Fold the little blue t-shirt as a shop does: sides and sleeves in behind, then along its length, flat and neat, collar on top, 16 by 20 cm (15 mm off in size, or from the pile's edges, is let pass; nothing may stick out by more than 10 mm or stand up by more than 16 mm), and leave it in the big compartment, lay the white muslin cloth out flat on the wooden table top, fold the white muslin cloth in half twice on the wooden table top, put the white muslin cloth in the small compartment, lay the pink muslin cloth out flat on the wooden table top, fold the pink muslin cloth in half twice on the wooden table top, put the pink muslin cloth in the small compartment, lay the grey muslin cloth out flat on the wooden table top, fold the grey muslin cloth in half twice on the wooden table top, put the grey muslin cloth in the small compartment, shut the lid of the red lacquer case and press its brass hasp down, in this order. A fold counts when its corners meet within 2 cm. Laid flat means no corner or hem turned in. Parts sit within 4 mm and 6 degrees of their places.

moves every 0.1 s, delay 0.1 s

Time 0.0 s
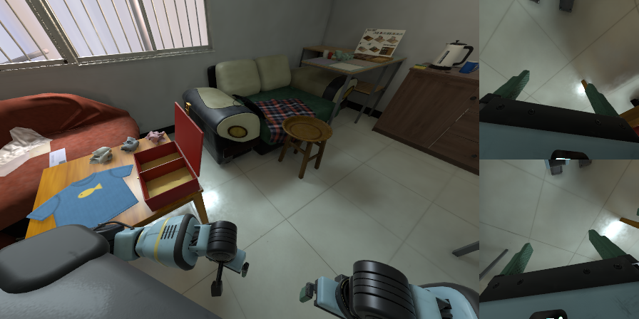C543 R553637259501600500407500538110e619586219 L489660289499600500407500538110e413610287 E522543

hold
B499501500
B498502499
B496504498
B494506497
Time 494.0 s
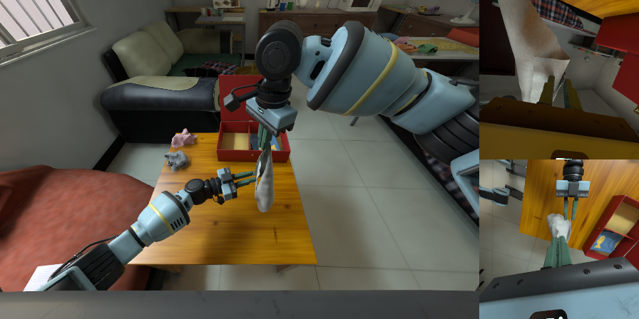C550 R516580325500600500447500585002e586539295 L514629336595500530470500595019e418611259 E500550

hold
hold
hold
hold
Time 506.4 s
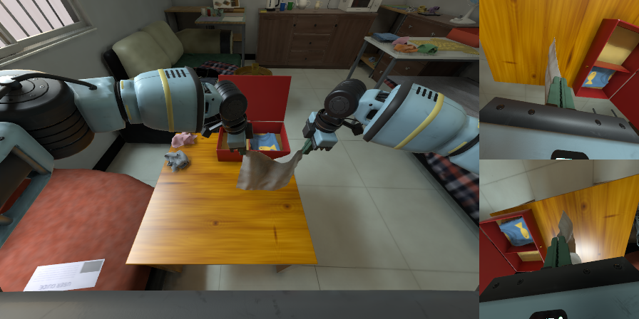C550 R558607346493599514500515401002e614550281 L503605346517597515500485599001e429536298 E500550

R509506518504500500500 L498509518503500502500e509502500
R508508514504501500500 L498511514504500502500e508504501
R506511509504500500500 L498512509504500502500e504504500
R504515501505500500500 L499516501505500501500
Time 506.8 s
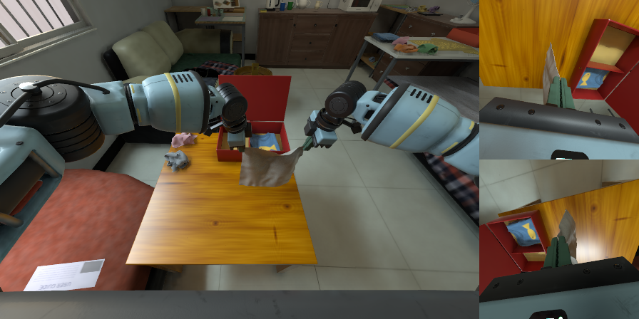C550 R562611352493598520500520402002e613552281 L502610352514597519501480598001e433538298 E500550

R501517495505500500500 L500518494506500500500
R500518490505500500500 L500518489505500500500
R500517487505500500500 L499516487505500500500
R500515486505500500500 L500514485505500499500
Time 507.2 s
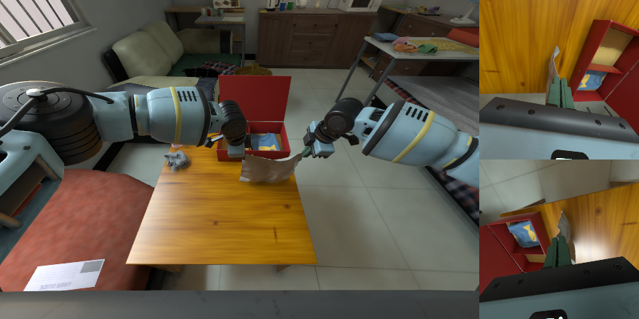C550 R562618348493596528500528404002e618556276 L502618349514595527501472596001e430540298 E500550

R500514484505500500500 L500514484504500500500
R500514483504500500500 L500514483504500500500
R501514483504500500500 L500513483504500500500e498500500
R501514484504500500500 L500513484504500500500e499500500
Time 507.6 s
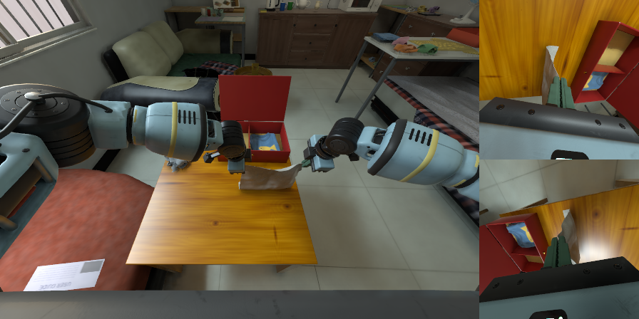C550 R562624341493594534500534406002e622559271 L502623341514593533501466594001e428540298 E500550

R500514485503500500500 L500514484503500500500e499503500
R500514485502500499500 L500515484503500500500e500505500
R500515485502500500500 L500514485503500500500
R500515484503500500500 L500514484502500500500
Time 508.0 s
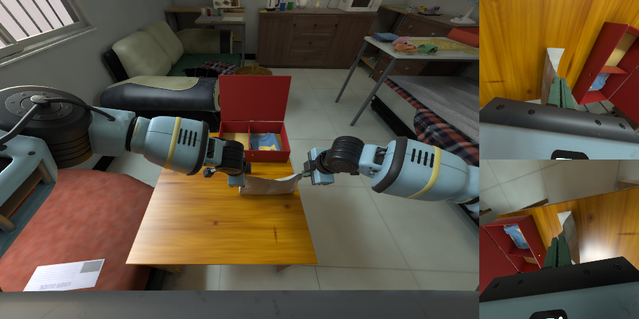C550 R562630334493592538500538407002e625562267 L502630334514591538501461592001e428542298 E500550

R501515484503500500500 L500514484502500500500
R500515485503500500500 L500514484503500500500
R500515485503500500500 L499515485503500500500
R500515484503501500500 L500515484503500500500
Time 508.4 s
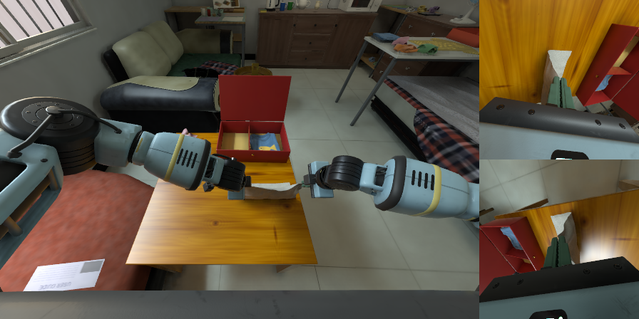C550 R562637327493590542500542409002e627565263 L501636328514590542501458591001e428547298 E500550

R500515485503500500500e503505493 L500514484503500500500
R500514485503500499500 L500514485503500500500
R501514485503500500500 L500515485503500500500
R501515485503500500500 L500514484503500500500e504511499
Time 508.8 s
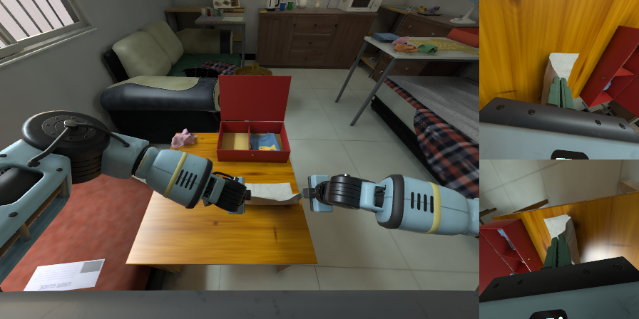C550 R562643320493588546500546411002e629568259 L501643321514588546500454589001e429553298 E500550

R500515484503500500500 L500514484503500500500
R500515484503500500500 L500514484503500500500
R500515485504500500500 L500514484504500500500
R500514485504500500500 L500514485504500500500
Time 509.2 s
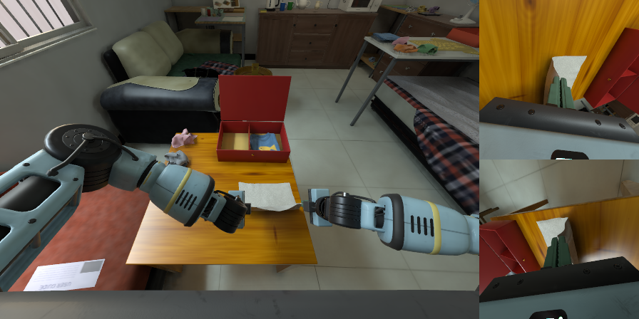C550 R562650313493586550500551414002e630572255 L501649314514585550500449586001e430559297 E500550

R501514484504500500500 L500514485504500500500
R501514485504500499500 L500514484504500500500
R500515485504500499500 L500514484503500500500
R499514485503500500500 L500513485503500500500
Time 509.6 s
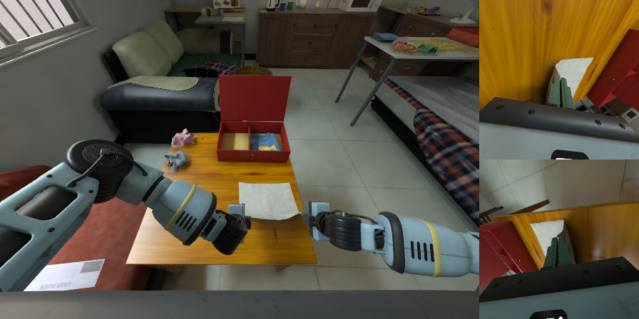C550 R562656307493583555500556417002e630576251 L501655307514583555500445583001e432567295 E500550

R500513486503501500500 L500513486503500500500e498524492
R501510489503501500500 L500510489503500500500
R500507493502500500500 L499507493
R500503497
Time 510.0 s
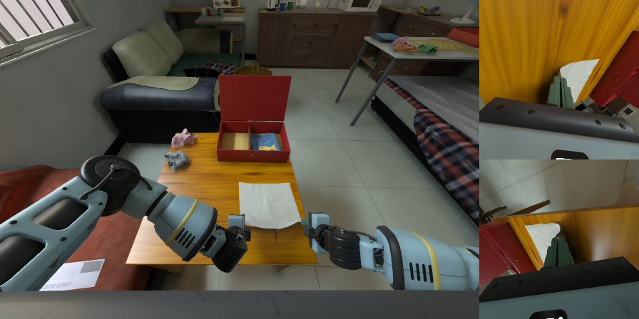C550 R562660302493581559500559419002e630579248 L501659302514580558501442581001e432574292 E500550

hold
R500500500 L500500500
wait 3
R500502499501500500500 L500502498501500500500
R500504497 L500504497502500500500
R500507495502500500500 L500507495502500500500
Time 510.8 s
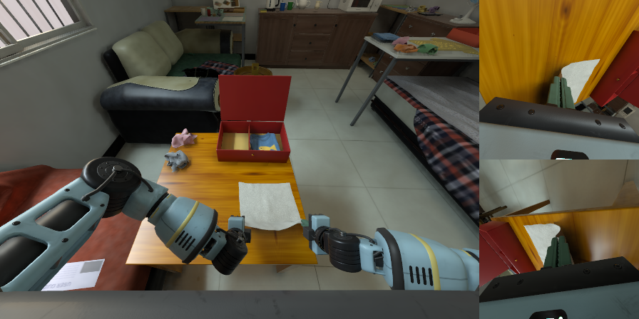C550 R562661301493580559500559419002e630580247 L501660301514580558500441581001e433575292 E500550

R501510493503500500500e498505498 L500509493503500500500e498516492
R501510492503500500500 L500510492503500500500e495522489
R500510491503500500500 L500511491503500500500e497520490
R500511491504500500500 L500510491504500500500e498520489
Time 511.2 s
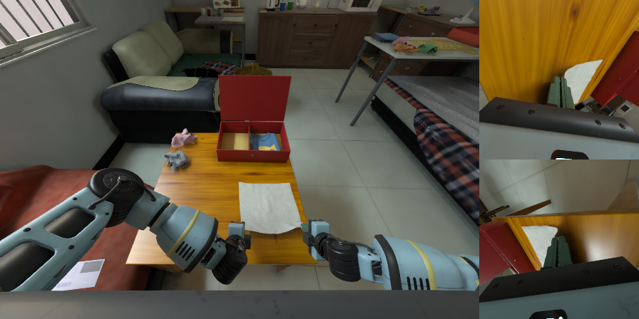C550 R562665298493578562500562422002e629583246 L501664298514578561501438578001e432583288 E500550

R500510491505500500500 L500510491505500500500e497521487
R500509491505500500500 L500509491505500500500e499518488
R500509491504500500500 L500508491504500499500
R500507493503500500500 L500506493504500499500
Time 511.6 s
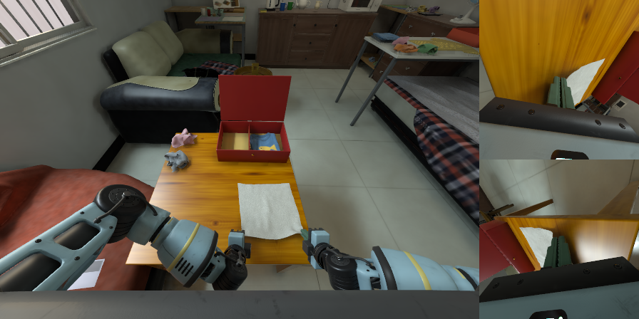C550 R562669294493574567500567426002e628586243 L501669294514573566501433574001e431591283 E500550

R500505495503500499500 L500505495503500500500e500510493
Le498507495
hold
hold
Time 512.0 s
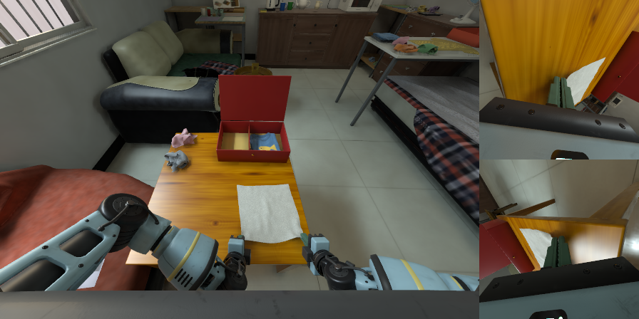C550 R561671292494572569500570428002e628588242 L501670292514571569500431572001e431594281 E500550

hold
R500500500500500500510 L500500500500500500510
R500500500500500500505 L500500500500500500505
hold
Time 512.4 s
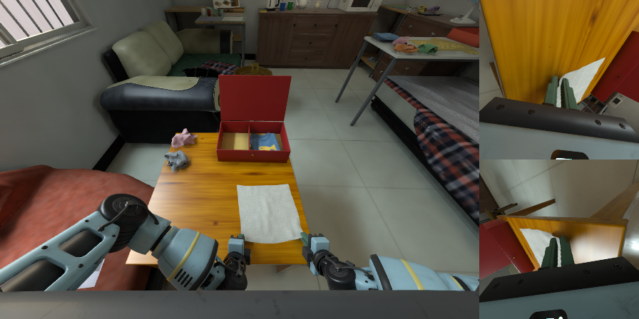C550 R561671292494572569500570428003e628588242 L501670292514571569500431572008e431593281 E500550

R500499499500500500506 L500499499
L500499499500500500506
hold
hold
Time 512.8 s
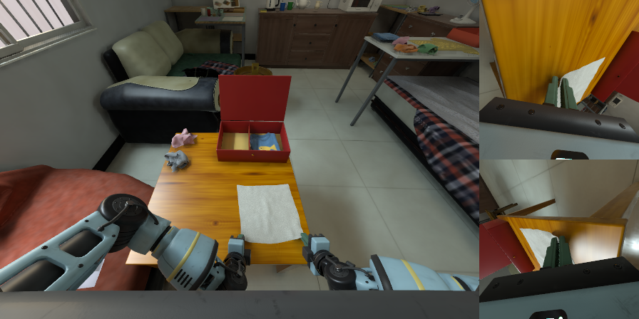C550 R561670292494572569500570428003e628588241 L501670292514571569500431572008e431593281 E500550

hold
hold
hold
R500500500500500500506 L500500500500500500507
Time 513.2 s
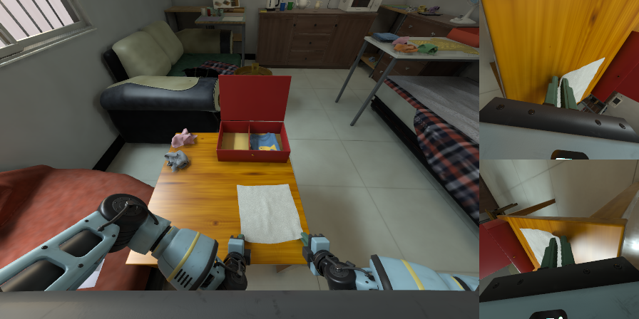C550 R561670292494572569500570428009e628588241 L501670292514571569500431572008e431593281 E500550

R500499500 L500499499
R500498498 L500498498500500500504
R500497496499500500500 L500497497
R500496493498500500504 L500495494499500500500
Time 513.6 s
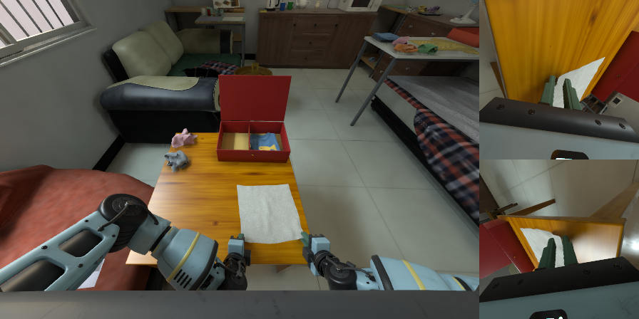C550 R561670291494572569500569428015e628587241 L501669291514571569500431572017e431593281 E500550

R500494491 L500494491498500500500
R500493490499500500500 L500493490498500500503
R500492491498500500500 L499492491
R500491493496500500505 L499491493497500500503
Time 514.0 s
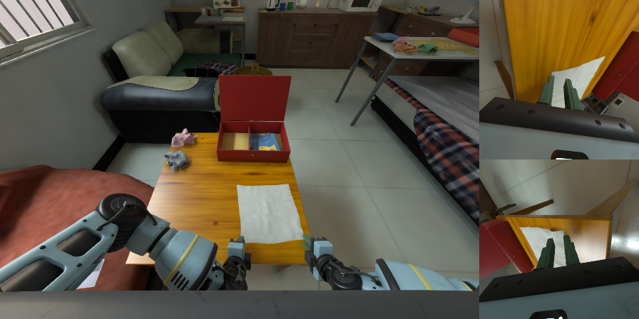C550 R561667287494574567500567426019e630585240 L501666287514573567501432574020e430593281 E500550

R500490496493500500500 L500490496493500500500
R499488500491500501504 L501488500490500500505
R499486501489500501500 L500486501488500500500
R499484502488500500504 L500485502488500500504e492481511
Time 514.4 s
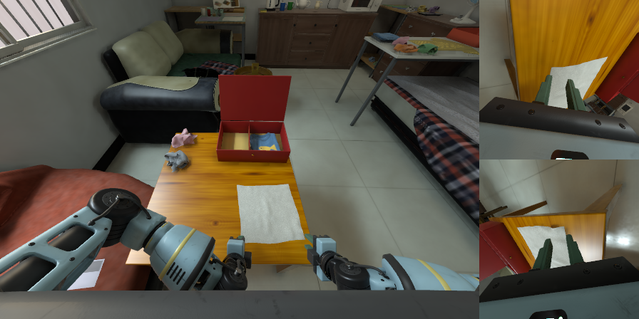C550 R562661286493582557499557418028e632580241 L501661286514582556500443582028e427589284 E500550

R499483503488500500500 L500484503488500500500
R500486503489500500500 L500486504490500501500
R500489502492500500500 L500489503492500500500
R500493502495500500500 L500493502
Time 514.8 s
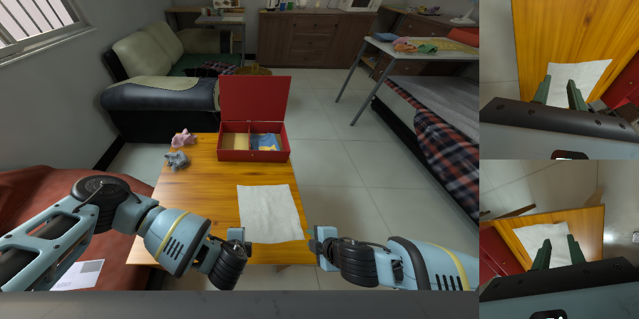C550 R562655287494590544500544410032e634575245 L501655288514589543500456590032e424582288 E500550

L500497501498500500500
R500499500500500500503 L500500500499500500503
hold
L500500500
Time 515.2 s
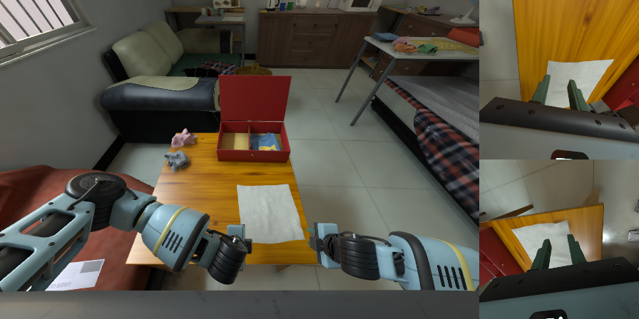C550 R562654288494590542500542409035e634575245 L501654288515590541500458591035e423581288 E500550

hold
hold
R499501506498499500500 L500501505498500501500
R498502512495499500500 L500502511496499501500
R498503520492498499500e492496520 L500503519493498500500
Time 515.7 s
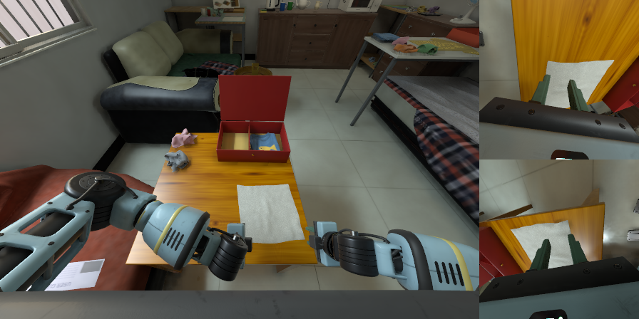C550 R561655290493592539500539408035e633574247 L501654290513591539500461592035e423580289 E500550

R498504525490498498500 L501505524490497500500
R497506528489497498500 L501507526488497501500
R497508528488497498500 L501508526488497501500
R497509527488498498500 L501510526488496500500
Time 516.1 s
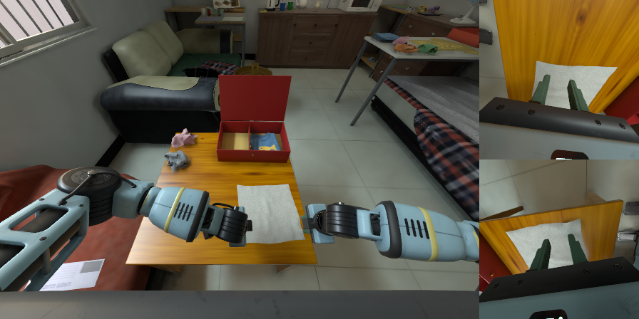C550 R560658302495597523505523403035e627574259 L501657301511597524496477597035e423577290 E500550

R497510526489498499500 L500512524489497500500
R497512526491498500500 L500513523490499500500
R498514525492499500500 L500514522492499500500
R499517523493500500500 L500516521493500500500e513503500
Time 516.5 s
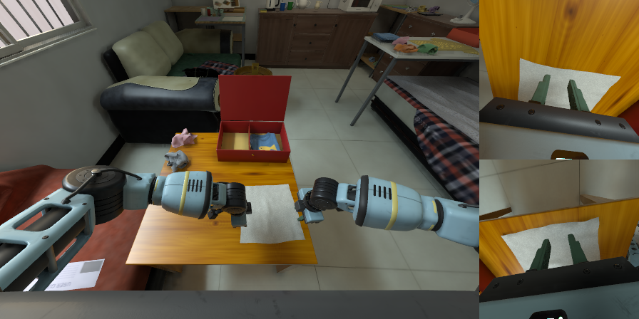C550 R559664313496600508508508401035e618576268 L502663311510599509493492599035e427578290 E500550

R499517520494501500500 L499517519494500500500
R499514515495500500500 L499514514495500500500
R499510510497500500500 L499510508497500500500
R500505505 L500504504499500500500
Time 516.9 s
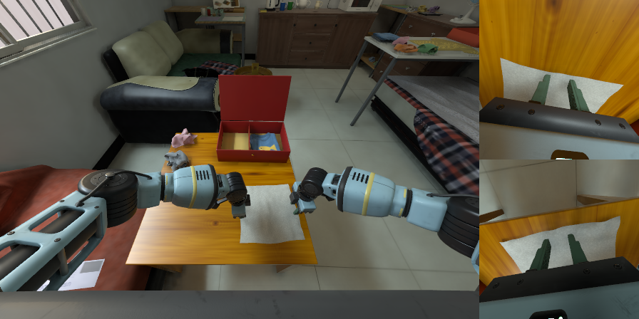C550 R559670320496600500507500400035e611579273 L501669318511599501493500600035e432581289 E500550

R500502501500500500500e498498503 L500501502
hold
hold
R500501500 L500502500
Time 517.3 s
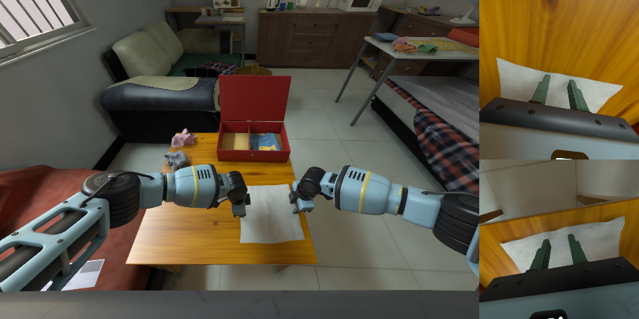C550 R559671320496600500507500400035e610578274 L501669318510599501493500600035e432581289 E500550

R501503500 L500503500
R500505500 L500505500
R500506500 L500507500
R500507500 L500507500
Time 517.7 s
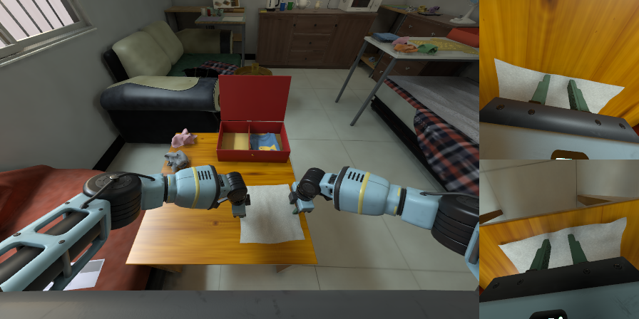C550 R559673320496600500508500400035e610579274 L501671318510599501493500600035e433582289 E500550

R500507500 L500506500
R500505500 L500505500
R500503500 L500504500500500500497
R500502500500500500497
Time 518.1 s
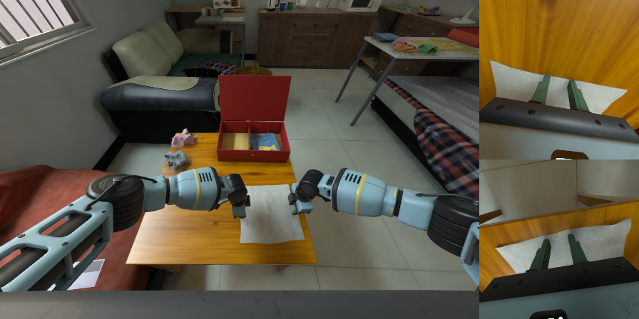C550 R559674320496600500508500400035e609580274 L501673319510599501493500600032e434583288 E500550

R500502500500500500496 L500504499
hold
R501502500500500500503
hold
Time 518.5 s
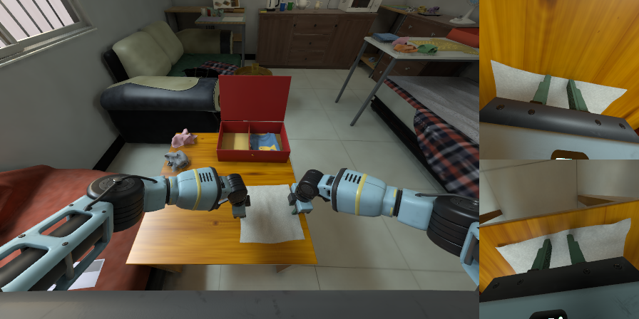C550 R559674320496600500508500400033e609580274 L501673319510599501493500600032e434583288 E500550

hold
hold
R501499499 L500500500
R501496499 L501497500
R502496498 L501496502500500500503
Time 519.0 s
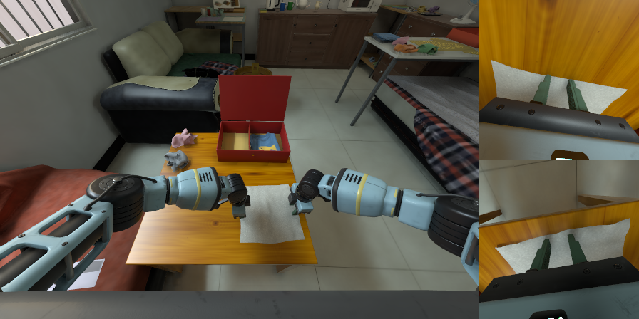C550 R559674320497600500508500400034e609580273 L501672318510599501493500600032e434583288 E500550

R502498498 L501498503
R501503498 L501503502
R500506499 L501506500
R500505500 L500505500
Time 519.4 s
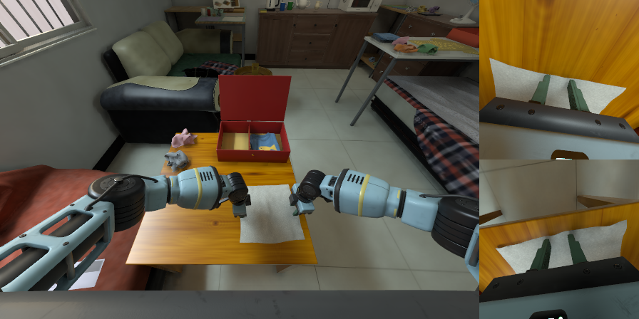C550 R560674319496600500508500400034e610580273 L502673319510599501493500600035e435583288 E500550

L499503500500500500497
L499503500500500500509
hold
hold
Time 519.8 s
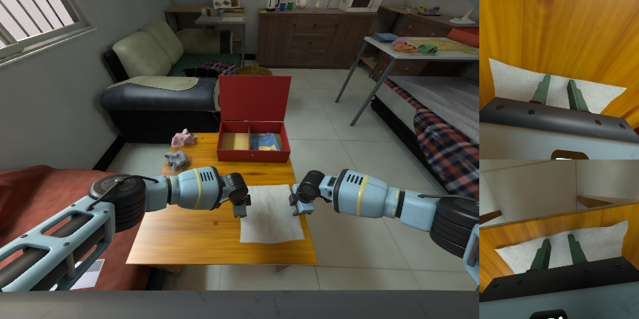C550 R560674319496600500508500400034e610580273 L502673319510599501493500600034e435583288 E500550

hold
R500502500500500500492 L499503500500500500492
hold
hold
hold
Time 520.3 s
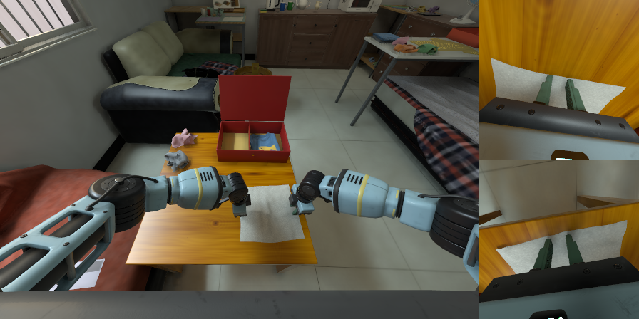C550 R560674319497600500508500400026e610580273 L502673319511599501493500600026e435583288 E500550

R500502500500500500493 L499503499500500500493
hold
L499503500
hold
R500502500500500500493 L499503500500500500492
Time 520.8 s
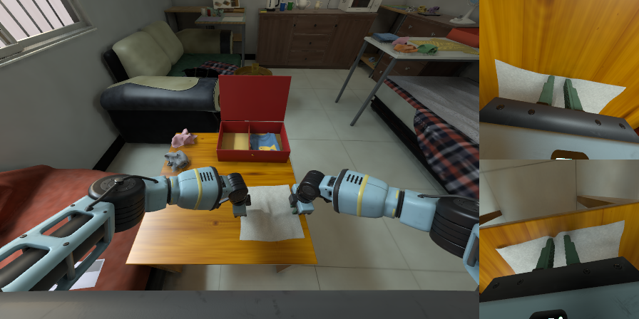C550 R560674319497600500508500400020e610580273 L502673319511599501493500600020e435583288 E500550

hold
hold
hold
R500502500500500500495 L499503500500500501496
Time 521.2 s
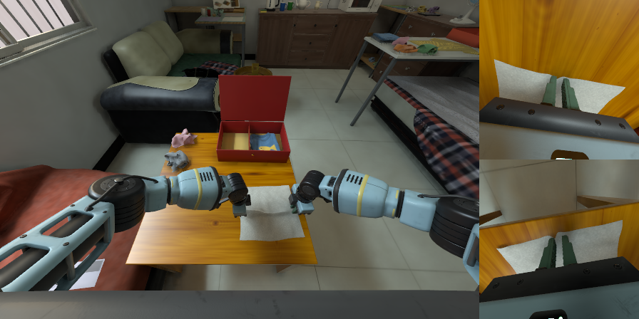C550 R560674319497600500507500400013e610580273 L502673319511599501493500600012e435583288 E500550

hold
hold
hold
R500502500500500500495 L499503500499500500495
hold
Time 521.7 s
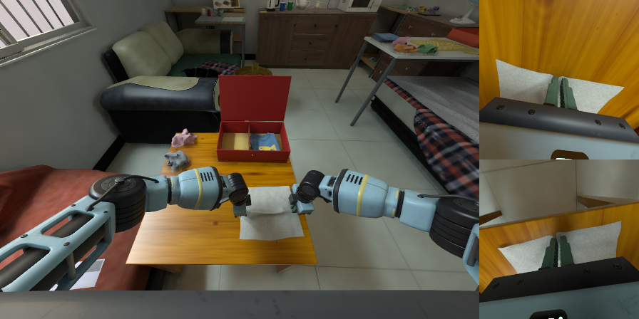C550 R560674319497600500507500400000e610580273 L502673319510599501493500600000e435583288 E500550

L499503500500500500500
hold
hold
hold
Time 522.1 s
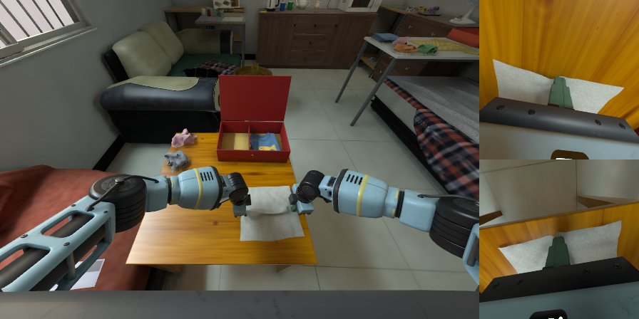C550 R560674319497600500507500400000e610580273 L502673319510599501493500600000e435583288 E500550

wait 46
R501497500 L499498499
R501492500 L499493499
R500490500 L500491501
R499492500500500500517 L500492501500500500517
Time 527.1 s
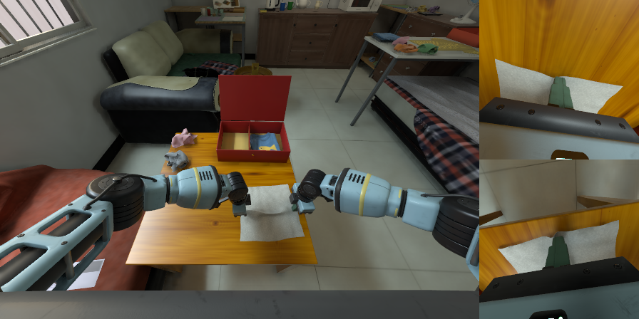C550 R560672319497600500507500400000e611579273 L502670319510599501493500600000e434582289 E500550

R500495500 L500495500
R500497500500500500530 L500498499500500500530
L501499499
R499499500500500500521 L501499500500500500521
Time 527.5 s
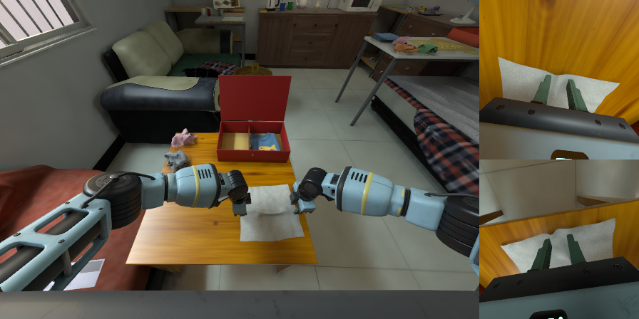C550 R560670319497600500507500400035e611578273 L502669319510599501493500600035e433581289 E500550

Le502497502
R499500500 L501500500
hold
hold
